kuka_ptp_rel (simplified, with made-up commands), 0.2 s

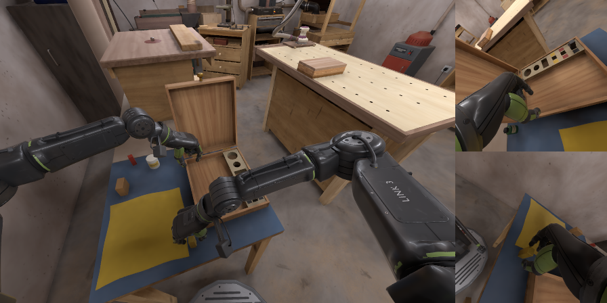R joints 82 15 -107 115 70 -40 7, 271 101 47, 0 -1 -100, -16 99 -1, 22, tips 15 21 125, 15 72 126, 6 44 74, -10 40 66, -21 39 59. L joints 81 47 -86 100 89 -52 -9, 502 122 130, 0 0 -100, -50 87 0, 20, tips 15 -22 125, 16 -71 125, 6 -44 74, -10 -40 66, -21 -39 59. Torso joints 433. Base. Camera 105 0 579, 70 -1 -71, -2 -100 0

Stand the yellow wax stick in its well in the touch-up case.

R: GRIP(12.9)
R: SET_thumb({thumb_x 0.1, thumb_y 5.9, thumb_z 0.0})
R: SET_index({index_x 0.1, index_y -6.2, index_z 0.0})
L: GRIP(20.6)
